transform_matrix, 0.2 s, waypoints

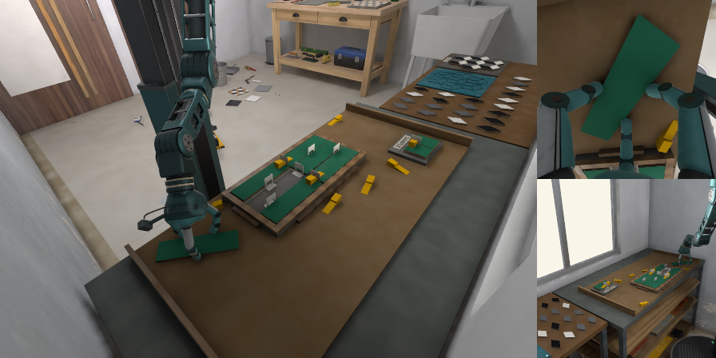R 195 -493 25, 0 0 -100, -42 91 0, 71, tips 0 -48 153, 36 21 152, -36 21 152. Base. Camera 521 -842 563, -26 72 -64, 96 28 -7
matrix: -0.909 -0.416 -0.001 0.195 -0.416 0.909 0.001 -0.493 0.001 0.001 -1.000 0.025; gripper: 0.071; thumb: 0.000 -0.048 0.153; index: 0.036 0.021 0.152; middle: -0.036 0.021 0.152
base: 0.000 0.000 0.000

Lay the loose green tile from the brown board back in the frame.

matrix: -0.909 -0.416 -0.001 0.195 -0.416 0.909 -0.001 -0.494 0.001 0.000 -1.000 0.031; gripper: 0.052; thumb: 0.000 -0.034 0.151; index: 0.025 0.014 0.149; middle: -0.026 0.014 0.149
